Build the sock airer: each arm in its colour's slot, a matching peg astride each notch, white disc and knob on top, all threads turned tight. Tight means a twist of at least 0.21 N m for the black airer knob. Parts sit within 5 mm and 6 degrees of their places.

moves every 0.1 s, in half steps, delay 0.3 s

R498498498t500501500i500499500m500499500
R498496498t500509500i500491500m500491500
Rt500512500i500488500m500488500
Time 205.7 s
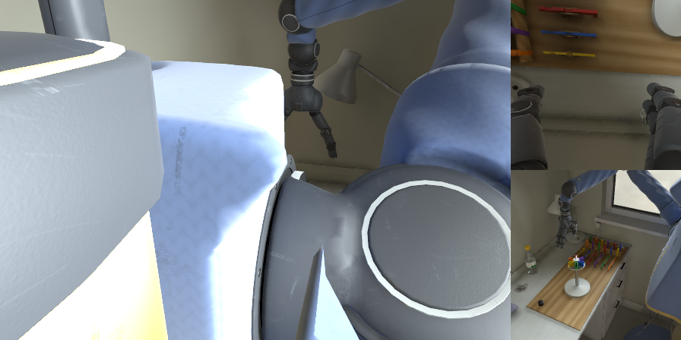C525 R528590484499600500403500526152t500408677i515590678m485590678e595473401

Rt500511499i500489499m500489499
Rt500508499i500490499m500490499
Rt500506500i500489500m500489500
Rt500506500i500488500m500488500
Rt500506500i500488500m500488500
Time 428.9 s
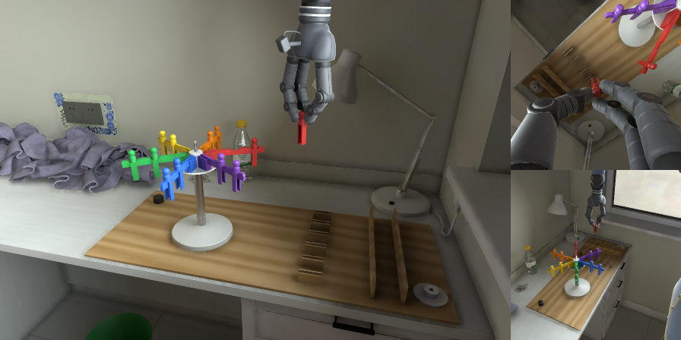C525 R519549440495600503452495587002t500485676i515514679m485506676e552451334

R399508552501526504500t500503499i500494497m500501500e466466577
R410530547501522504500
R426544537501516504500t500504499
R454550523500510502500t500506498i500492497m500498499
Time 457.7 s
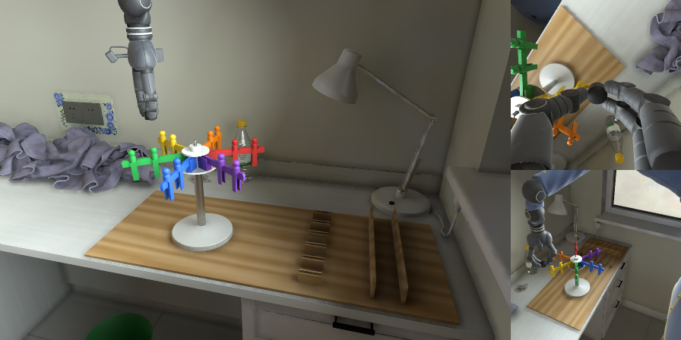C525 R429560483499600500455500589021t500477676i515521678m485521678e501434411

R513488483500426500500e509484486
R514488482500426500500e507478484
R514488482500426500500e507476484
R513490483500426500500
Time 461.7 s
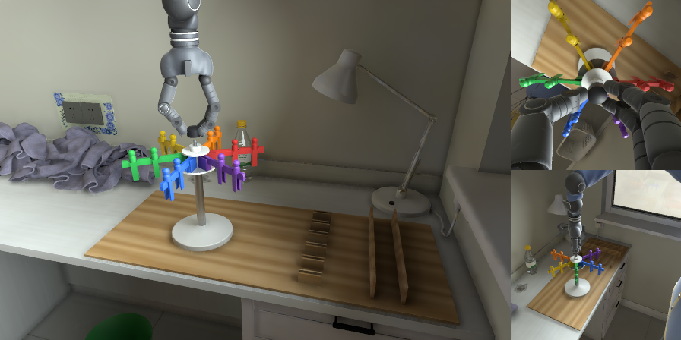C525 R461562451499600500597501523021t500477676i515521678m485521678e529431378

hold
R496504499
R496510499
R496512499
R496512499
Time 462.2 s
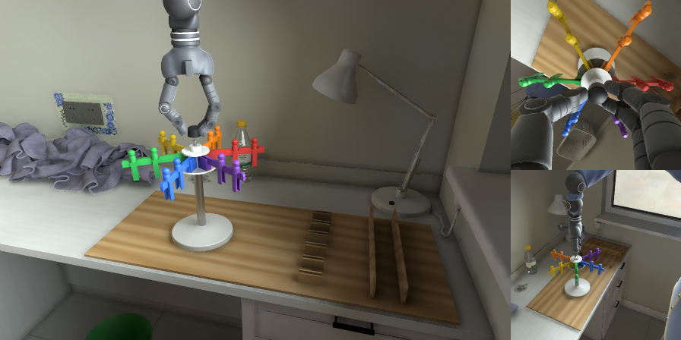C525 R462562451499600500597501523021t500477676i515521678m485521678e529432378

R497510497
R497508497
R498506498
R498504498
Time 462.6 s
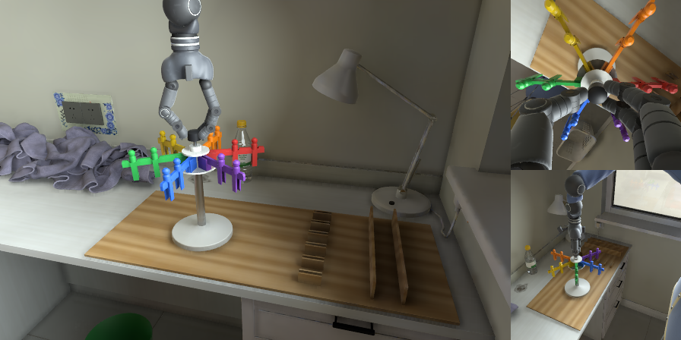C525 R461565451499600500597501523021t500477676i515521678m485521678e529433379

hold
hold
hold
R496498499500526500500
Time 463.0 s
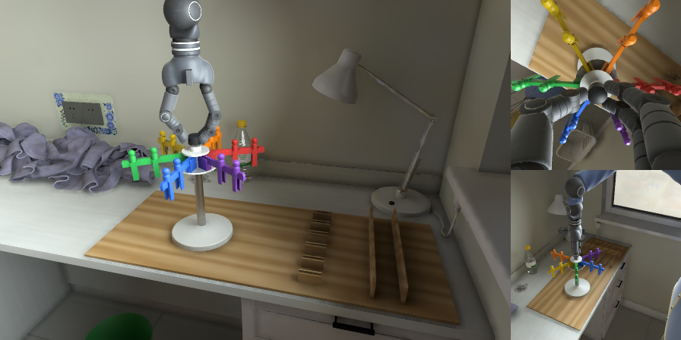C525 R461567451499600500597501523021t500477676i515521678m485521678e529434380

R496498499500554500500
R498498498500576500500e506516499
R498498498500588500500
R498498498500596500500
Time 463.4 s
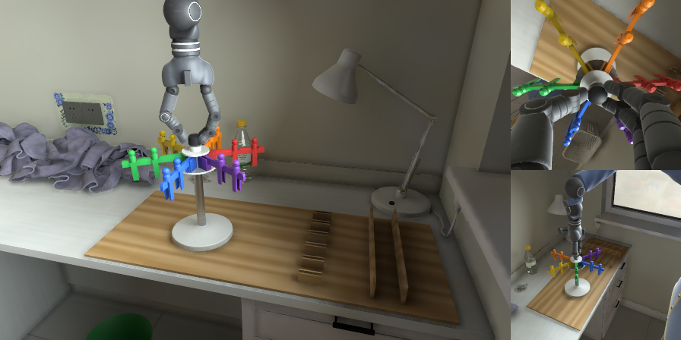C525 R461567451499600500599501510021t500477676i515521678m485521678e529435380

R498498498500598500500e507520496
R498498498500598500500
R498498498500598500500
R498498498500598500500e506518499
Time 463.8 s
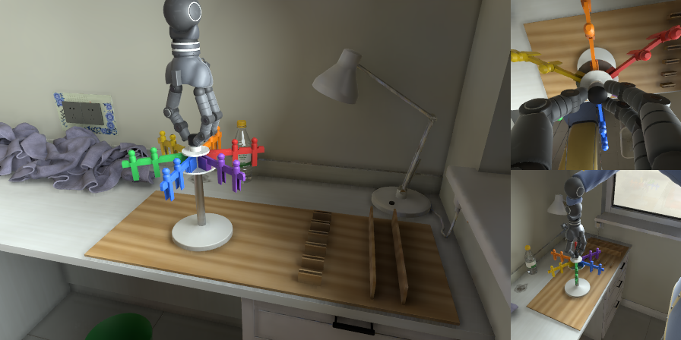C525 R462567452500600500581501441021t500477676i515521677m485521678e531439379

R498498498500596500500
R498498498500596500500
R499498496500596500500e505520497
R499498496500596500500
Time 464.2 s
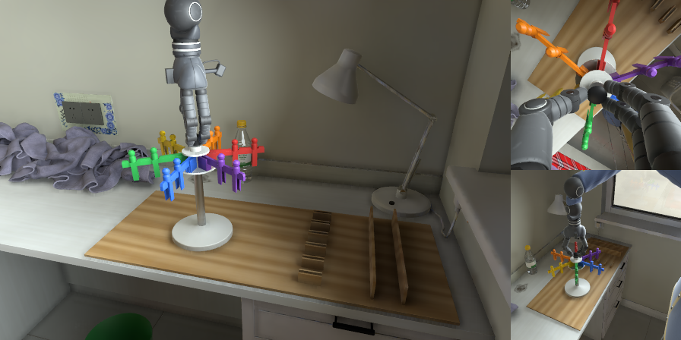C525 R462567452500600500522500402021t500477676i515521677m485520678e532442379

R497498497500596500500i500493499
R497498497500598500500e505516497
R499498496500598498500
R497498497500596498500
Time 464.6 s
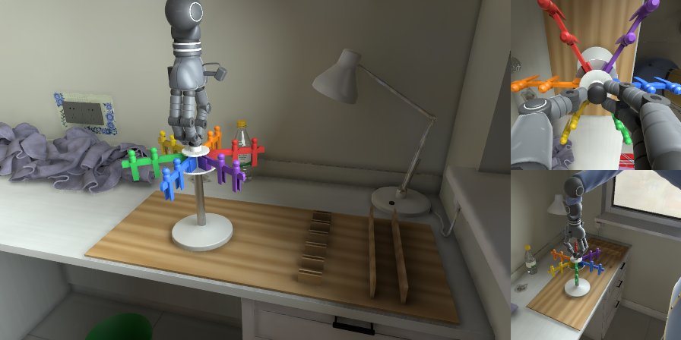C525 R462567452499600500453500412021t500477676i515521678m485520678e533446378

R497498497500596500500e505518497
R499498496500598500500
R497498495500596500500
R497498495500596500500e503516497
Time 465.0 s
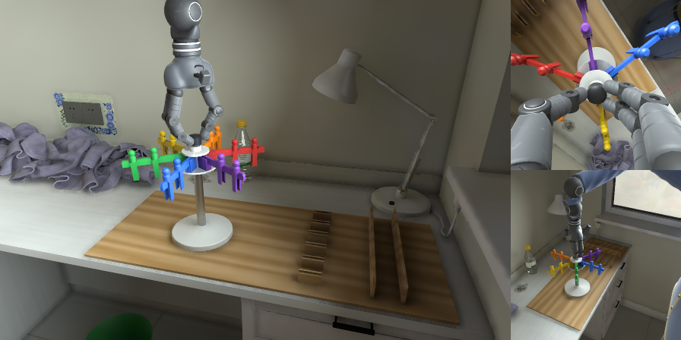C525 R462567452500600500410500456021t500476676i515520678m485520678e534448378

R497500495500598500500
R497498495500596500500
R497498495500596500500e503516497
R497500495500598500500
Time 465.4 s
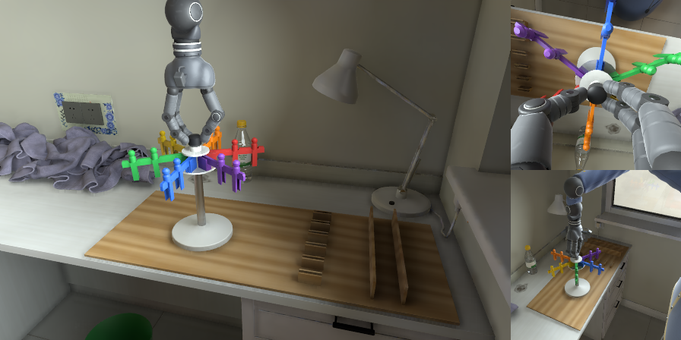C525 R462567451500600500403500525021t500477676i515520678m485520678e535451378

R495498495500598500500e503514497
R495498495500596500500
R495500497500596500500e502516500
R495498497500588500500e498490500
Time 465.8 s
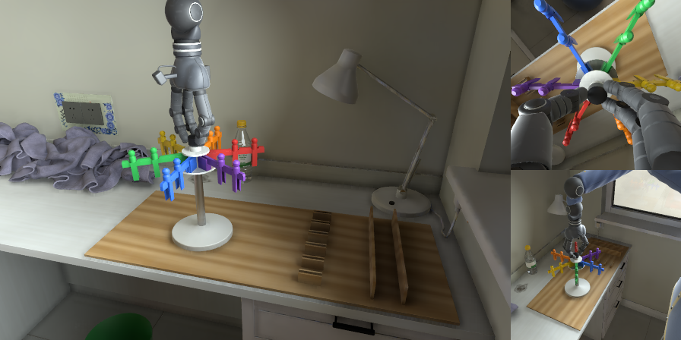C525 R462567451499600500443500582021t500477676i515521678m485521678e535453377

R495498497500576500500e491456504
R495498497500552500500e489454505
R495498497
hold
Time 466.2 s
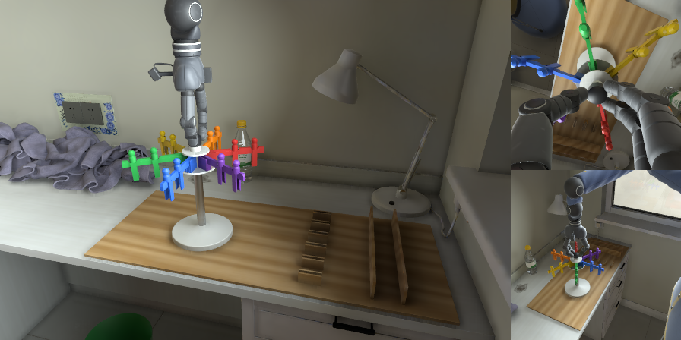C525 R462567451499600500507500600021t500477676i515521678m485521678e535454377

hold
R498498498500500500500
hold
hold
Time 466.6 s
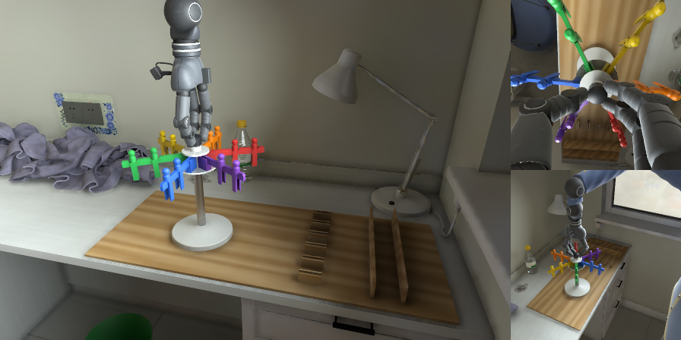C525 R462567451499600500523500597021t500477676i515521678m485521678e534448377

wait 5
Rt500510497m500491497
Rt500504499i500497499m500496499
Rt500499500i500501500m500501500
Rt500498500i500502500m500502500
Rt500497500i500503500m500503500
Rt500496500i500504500m500504500
Rt500497500
R498496498t500499500i500503500m500503500
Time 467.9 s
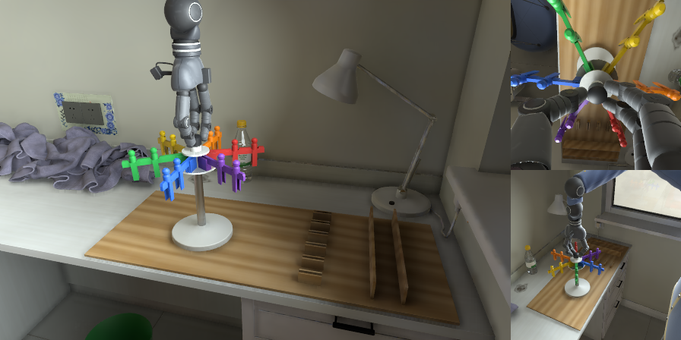C525 R462567451499600500523500597024t500475676i515522679m485522678e534448378

hold
R498496498500482500500
R495498497500456500500
R497498497500430500500e498494500
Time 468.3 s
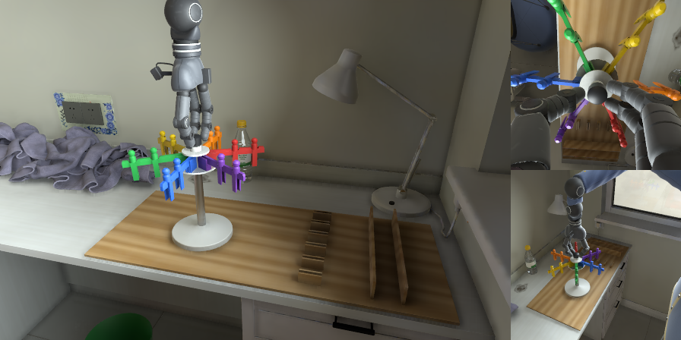C525 R462567451499600500523500597032t500472676i515527679m485526679e534448378

R498496498500412500500t500499500
R500496500500402500500e496486501
R500498498500400500500
R498496500500400500500
